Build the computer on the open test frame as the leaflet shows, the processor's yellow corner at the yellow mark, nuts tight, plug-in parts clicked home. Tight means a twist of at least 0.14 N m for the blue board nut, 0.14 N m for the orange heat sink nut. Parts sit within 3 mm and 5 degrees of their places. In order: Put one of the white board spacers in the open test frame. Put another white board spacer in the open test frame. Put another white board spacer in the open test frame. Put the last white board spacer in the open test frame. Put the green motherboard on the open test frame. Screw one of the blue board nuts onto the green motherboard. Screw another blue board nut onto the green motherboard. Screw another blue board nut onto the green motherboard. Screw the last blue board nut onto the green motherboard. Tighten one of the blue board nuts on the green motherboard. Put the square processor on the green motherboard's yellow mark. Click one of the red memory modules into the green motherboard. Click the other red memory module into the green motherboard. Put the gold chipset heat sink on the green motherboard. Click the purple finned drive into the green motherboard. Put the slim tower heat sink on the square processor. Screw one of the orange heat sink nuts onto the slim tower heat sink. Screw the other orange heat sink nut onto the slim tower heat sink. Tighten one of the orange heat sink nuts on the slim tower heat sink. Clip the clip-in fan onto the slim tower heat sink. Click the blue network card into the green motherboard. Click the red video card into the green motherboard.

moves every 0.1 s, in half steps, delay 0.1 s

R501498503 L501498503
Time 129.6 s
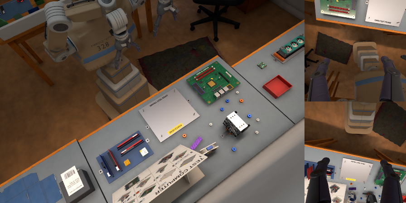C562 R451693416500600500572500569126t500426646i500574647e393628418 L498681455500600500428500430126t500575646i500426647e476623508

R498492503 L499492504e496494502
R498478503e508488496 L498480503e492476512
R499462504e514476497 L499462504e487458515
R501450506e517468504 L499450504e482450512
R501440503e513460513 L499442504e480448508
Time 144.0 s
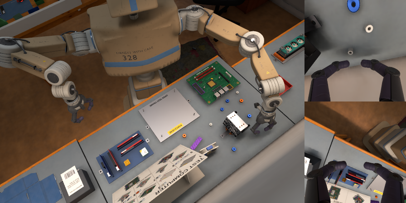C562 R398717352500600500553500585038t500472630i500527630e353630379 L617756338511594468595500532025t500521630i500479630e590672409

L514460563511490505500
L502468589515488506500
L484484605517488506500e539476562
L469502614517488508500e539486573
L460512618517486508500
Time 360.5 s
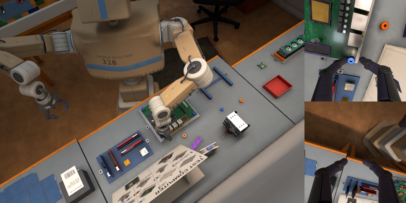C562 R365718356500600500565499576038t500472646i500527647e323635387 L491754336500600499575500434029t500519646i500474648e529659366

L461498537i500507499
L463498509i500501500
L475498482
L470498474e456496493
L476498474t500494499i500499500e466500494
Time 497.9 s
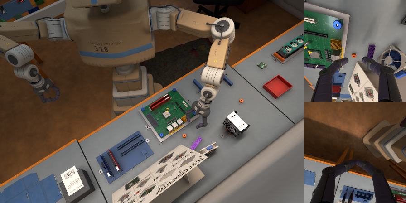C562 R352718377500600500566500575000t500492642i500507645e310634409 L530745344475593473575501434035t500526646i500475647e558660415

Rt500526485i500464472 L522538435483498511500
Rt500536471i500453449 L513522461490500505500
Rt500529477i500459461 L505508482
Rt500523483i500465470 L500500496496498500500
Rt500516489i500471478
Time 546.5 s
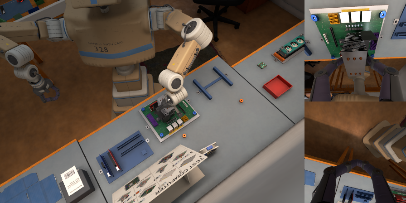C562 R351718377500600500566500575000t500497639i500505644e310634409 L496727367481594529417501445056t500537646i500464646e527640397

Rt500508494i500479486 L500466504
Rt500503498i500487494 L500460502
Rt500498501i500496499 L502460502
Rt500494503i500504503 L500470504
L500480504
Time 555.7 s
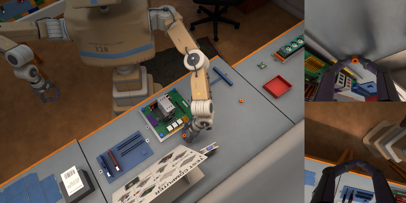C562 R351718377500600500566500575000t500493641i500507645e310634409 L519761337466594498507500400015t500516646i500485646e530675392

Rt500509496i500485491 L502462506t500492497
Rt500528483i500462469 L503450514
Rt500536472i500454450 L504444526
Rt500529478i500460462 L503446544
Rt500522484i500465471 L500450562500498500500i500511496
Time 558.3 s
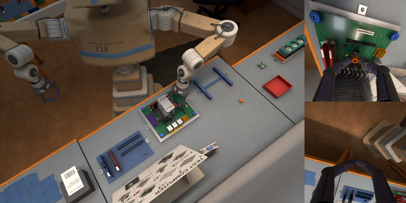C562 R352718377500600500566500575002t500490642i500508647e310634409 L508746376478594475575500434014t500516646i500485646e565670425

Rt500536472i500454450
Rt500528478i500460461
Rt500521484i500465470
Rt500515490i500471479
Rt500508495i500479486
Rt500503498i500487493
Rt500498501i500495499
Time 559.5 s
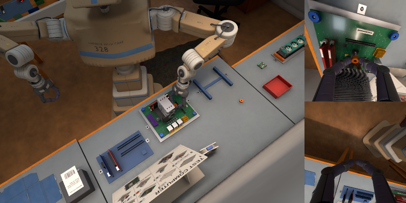C562 R352718377500600500566500575002t500490642i500508647e310634409 L508746376478594475575500434014t500516646i500485646e565670425

Rt500536470i500454447
Rt500529476i500458457
Rt500522483i500463466
Rt500516489i500468475
Rt500510493i500475482
Rt500505497i500482489 L500500502
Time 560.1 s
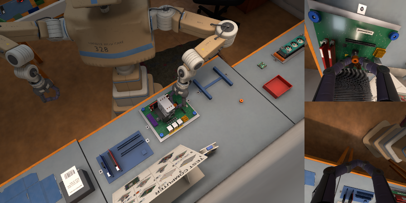C562 R352718377500600500566500575000t500498638i500506644e310634409 L508746376478594475575500434014t500516646i500485646e565670425

Rt500501500i500490496 L500504500
Rt500496503i500500501 L500508500
Rt500494503i500504503 L500508500
L498506502
Rt500502499i500494497 L498504502
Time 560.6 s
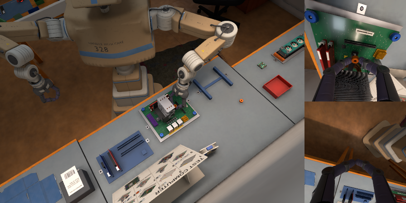C562 R352718377500600500566500575000t500491641i500508646e310634409 L508748375478594475575500434014t500516646i500485646e565671425

Rt500522488i500468477 L500504502
Rt500535474i500454453 L500506502
Rt500534473i500456452 L500506502
Rt500527479i500460461 L500502502
Rt500520485i500465470
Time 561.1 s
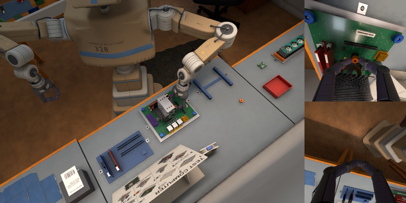C562 R352718377500600500566500575000t500498638i500505644e310634409 L508750375478594475575501434014t500515645i500485646e565672425

Rt500514490i500471478
Rt500508494i500478485
Rt500503498i500485492 Lt500495498i500508497
Rt500499501i500494498 Lt500498499i500503499
Rt500494504i500504503 Lt500501500i500499500
Lt500503500i500497500
hold
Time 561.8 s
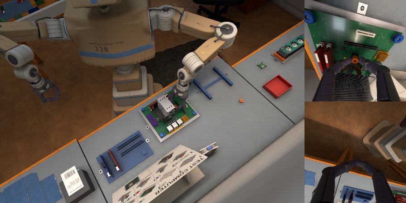C562 R352718377500600500566500575000t500493640i500506645e310634409 L508750376478594475575500434016t500516646i500484646e565672425

Rt500515492i500477486
Rt500532479i500457462 L500498504498500500500
Rt500536470i500454447 L509498515492500505500t500501500
Rt500529476i500458457 L514500527485498511500i500499500
Rt500523482i500462466 L502498532487498509500
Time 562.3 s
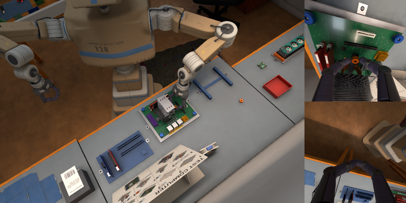C562 R351718377500600500566500575000t500497640i500505644e310634409 L509750376476593473575500434021t500519646i500481646e566673428

Rt500516489i500468475 L482498527
Rt500510493i500475482 L476498502
Rt500505497i500482490 L479498479
Rt500501500i500490496 L472496472
Rt500496502i500500501 L466494472t500496500
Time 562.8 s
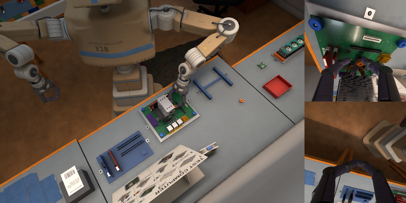C562 R352718377500600500566500575000t500496639i500505644e310634408 L507751379474591468576499435026t500523646i500481646e568674433

Rt500494503i500504503 L496496468t500493499
L535496462t500492499
Rt500505498i500491496 L541496487t500498499
Rt500524486i500466474 L527498518
Rt500536472i500453450 L526500530t500502500
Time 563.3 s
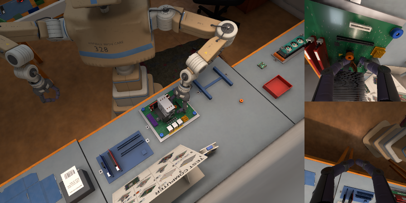C562 R351718377500600500566500575000t500491642i500507646e310634409 L509750371472591468576500435023t500518646i500478647e567674430

Ri500456452 L528498528i500507499
Rt500526480i500460462 L498498536i500510498
Rt500519486i500465470 L463498542i500510498
Rt500513491i500472478 L459498519i500504499
Rt500508495i500479486 L471498488i500499500
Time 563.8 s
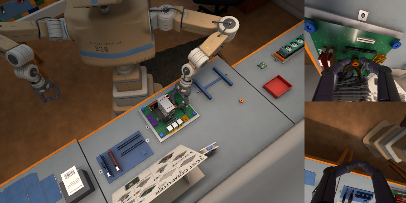C562 R352718377500600500566500575000t500498638i500505644e310634409 L509751380473591467576499435022t500520646i500481646e569674435

Rt500503499i500486493 L470496474
Rt500498502i500495499 L468496474t500495499
Rt500493504i500503503 L498496466t500492498
L533496462t500491498e502494502
L539498487t500497500e509492519
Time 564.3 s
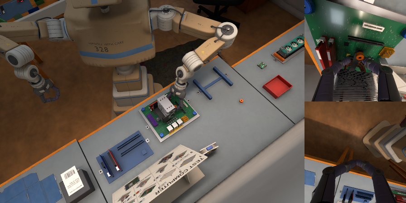C562 R352718377500600500566500575000t500493641i500507645e310634409 L504751374473591468576499435024t500521646i500481646e566675428

Rt500516492i500477485 L529498516t500501500
Rt500532479i500457462 L526500530
Rt500536470i500454447 L528500530t500502500i500506498
Rt500530476i500458457 L500498538i500510498
Rt500523482i500463466 L465498542i500510498
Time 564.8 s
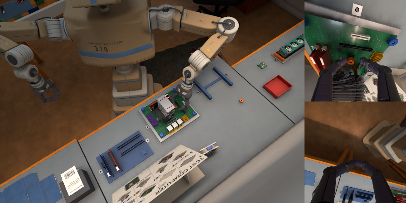C562 R351718377500600500566500575000t500496640i500504644e310634409 L512751376473591468576499435030t500520646i500474648e569673435

Rt500516488i500468474 L459498519i500504499
Rt500511492i500475482 L471498486i500499500
Rt500506497i500482490 L470496474
Rt500501500i500491496 L468496474t500495500
Rt500496502i500500501 L498496468t500492499
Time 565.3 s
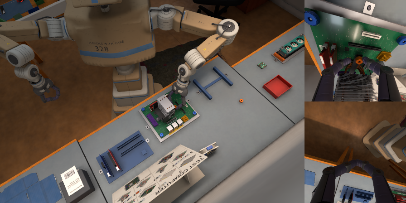C562 R352718377500600500566500575000t500496639i500505644e310634408 L506751377473591467576499435029t500526647i500481646e567674430

Rt500494503i500504503 L535496462t500491498
L541496487t500497499
Rt500505498i500491496 L527498516t500501500
Rt500524486i500466475 L524500530
Rt500536472i500453450 L528500530i500507498
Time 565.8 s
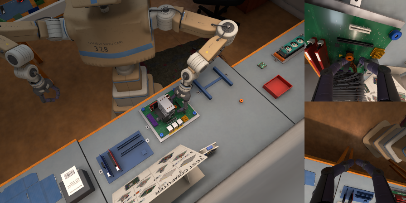C562 R351718377500600500566500575000t500491642i500507646e310634409 L509750372472590468576500435027t500518646i500475648e567674431

Ri500456452 L500498536i500510498
Rt500526480i500460461 L465498542i500510498
Rt500519486i500465470 L457498519i500503500
Rt500513491i500471478 L471498488i500499500
Rt500508495i500478486 L470496474e485496457
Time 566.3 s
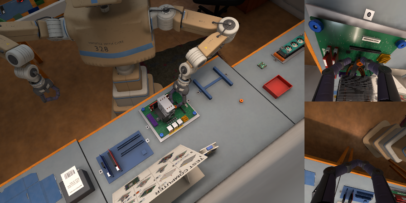C562 R352718377500600500566500575000t500498638i500505644e310634408 L508751381473591468576499435022t500521646i500483646e568674434

Rt500503499i500486493 L468496474t500495499
Rt500498501i500495498 L496496468t500492498
Rt500493504i500504503 L535496462t500492498
L541496487t500498499
Rt500496502 L527496516t500501500
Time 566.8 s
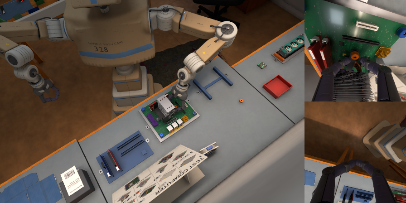C562 R351718377500600500566500575000t500493640i500506645e310634409 L507751372473591468576499435022t500519646i500481646e566674428

Rt500516492i500477485 L526500530
Rt500532478i500457461 L528500528i500507499
Rt500536470i500454447 L498498536i500510498
Rt500530476i500458457 L463498542i500511498
Rt500523483i500463466 L459498519i500504499
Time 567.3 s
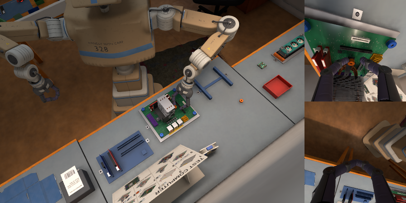C562 R352718377500600500566500575000t500497639i500504644e310634409 L511751377473591467576499435025t500520646i500479647e569673436

Rt500516489i500468475 L471498488i500499500
Rt500510493i500475482 L470496474t500498500
Rt500505497i500482490 L468498476
Rt500501500i500491496 L498496468t500492499
Rt500496502i500500501 L535496460t500491498
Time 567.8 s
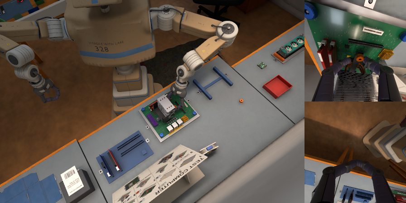C562 R352718377500600500566500575000t500496639i500505644e310634408 L504751376473591468576499435028t500526647i500481647e566674428

Rt500494503i500504503 L536496470t500497499
Lt500501500
Rt500504498i500491495
Rt500524486i500466474
Rt500536473i500454451 L502498502
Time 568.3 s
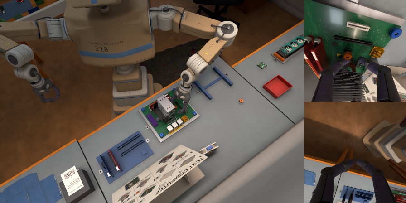C562 R352718377500600500566500575000t500491641i500507646e310634409 L509751370473591468576500435024t500519646i500479647e566674428

Rt500532476i500458456 L505498514i500502500
Rt500525482i500462465 L510498529
Rt500518487i500467473 L522498534i500503499
Rt500512492i500473481 L532498530i500506498
Rt500506496i500481488 L506498534i500510497
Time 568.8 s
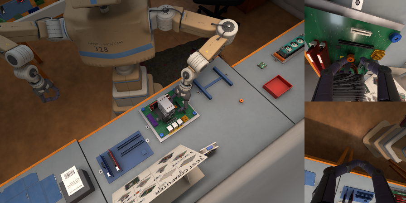C562 R351718377500600500566500575000t500498638i500505644e310634409 L510751374473591468576499435030t500520646i500473649e568674433

Rt500501499i500488494 L467498542i500511497
Rt500497502i500498500 L456498523i500504499
Rt500494503i500504503 L470498492i500499500
Rt500495503 L474496476e485494459
Rt500501500i500497499 L466496474i500498501e483496455
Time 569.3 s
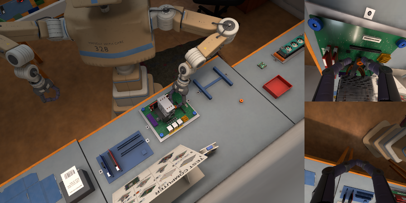C562 R352718377500600500566500575000t500492641i500507645e310634408 L507751380474591467576499435024t500523647i500483646e568674433

Rt500520489i500470479 L490496469t500493499
Rt500535475i500454455 L529496462t500491498
Rt500534472i500455450 L541496479t500496499
Rt500527479i500459460 L529498512t500500499
Rt500520485i500464469 L524498528t500502500
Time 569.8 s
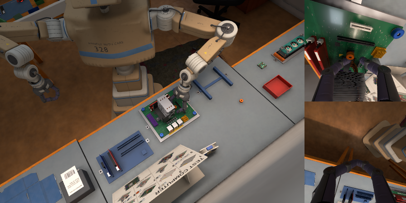C562 R351718377500600500566500575000t500497639i500505644e310634409 L508751371473591468576500435023t500518646i500479647e567674429

Rt500514490i500470477 L530500530i500505498
Rt500509494i500477484 L506498534i500509497
Rt500504497i500484491 L469498544i500511497
Rt500499501i500493498 L458498523i500505499
Rt500494503i500502502 L471498490i500500501
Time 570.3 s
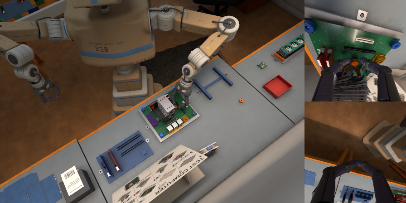C562 R352718377500600500566500575000t500496639i500505644e310634409 L509751380473591467576499435022t500520646i500481646e569674435

Rt500494503i500504503 L472496476i500498501
Rt500496502i500503502 L466498476t500496500
Rt500512495i500482490 L490498469t500493499
Rt500529482i500460466 L529496462t500491499
Rt500537470i500453446 L541496481t500496499
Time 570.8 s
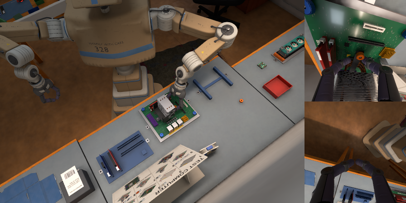C562 R352718377500600500566500575000t500492641i500505645e310634409 L504751374473591468576499435025t500522647i500481647e566675427

Rt500531475i500457455 L531496512t500500499
Rt500524482i500462464 L524498528t500502500
Rt500517488i500467472 L530500528i500506498
Rt500511492i500473480 L506500534i500509497
Rt500506496i500480488 L469498542i500511497
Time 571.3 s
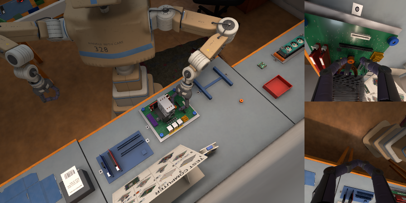C562 R351718377500600500566500575000t500498638i500506644e310634409 L512751375473591468576499435030t500520646i500473648e569674435

Rt500501500i500488495 L456498523i500504499
Rt500496502i500498500 L468498492i500500501e486498463
Rt500494504i500503503 L472496476i500498501e485498459
Ri500503502 L466496476e483502457
Rt500501500i500497499 L490498471t500493498e490502475
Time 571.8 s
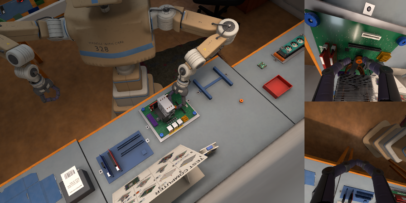C562 R352718377500600500566500575000t500493641i500507645e310634408 L506751378473591467576499435028t500526647i500481647e567674431

Rt500520488i500470479 L529496462t500491498e500494498
Rt500534475i500454455 L541496481t500496499
Rt500534472i500455450 L529496512t500500501
Rt500527479i500459460 L524498528t500502501
Rt500520485i500464469 L530500528i500505498
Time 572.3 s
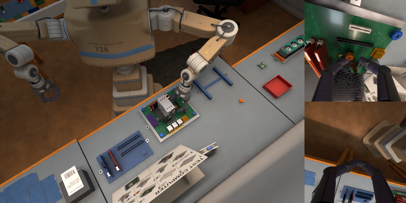C562 R351718377500600500566500575000t500497639i500505644e310634409 L509751372472590468576500435026t500518646i500476648e567673431

Rt500514490i500470477 L506500534t500501500i500509498
Rt500509494i500477484 L471500544i500510497
Rt500504498i500484491 L458498525i500505499
Rt500499501i500493498 L471496490i500501500
Rt500494503i500502502 L472496474i500499501
